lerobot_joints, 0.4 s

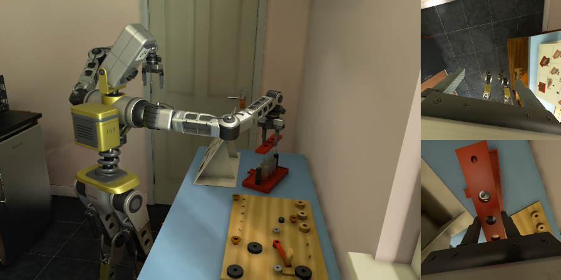R joints 74 72 -54 65 -104 107 -14, 425 -571 1073, 0 0 -100, 7 -100 0, 44. L joints 129 28 -113 72 -57 98 -141, 498 180 1226, 0 0 -100, 0 -100 0, 110. Torso joints 466. Base. Camera -972 -1106 1626, 80 49 -35, 53 -85 3
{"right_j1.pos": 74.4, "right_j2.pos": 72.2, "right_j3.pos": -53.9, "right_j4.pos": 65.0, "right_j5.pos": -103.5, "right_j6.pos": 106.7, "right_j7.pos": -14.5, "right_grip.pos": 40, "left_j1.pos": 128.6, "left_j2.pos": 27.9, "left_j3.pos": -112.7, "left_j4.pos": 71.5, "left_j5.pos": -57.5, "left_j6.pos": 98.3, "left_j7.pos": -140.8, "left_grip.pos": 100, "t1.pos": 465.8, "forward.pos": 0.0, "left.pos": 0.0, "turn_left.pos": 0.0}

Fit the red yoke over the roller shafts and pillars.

{"right_j1.pos": 72.4, "right_j2.pos": 64.6, "right_j3.pos": -56.4, "right_j4.pos": 57.3, "right_j5.pos": -106.3, "right_j6.pos": 100.3, "right_j7.pos": -10.6, "right_grip.pos": 31, "left_j1.pos": 128.7, "left_j2.pos": 27.9, "left_j3.pos": -112.7, "left_j4.pos": 71.5, "left_j5.pos": -57.4, "left_j6.pos": 98.4, "left_j7.pos": -140.9, "left_grip.pos": 100, "t1.pos": 465.0, "forward.pos": -0.1, "left.pos": 0.0, "turn_left.pos": 0.0}
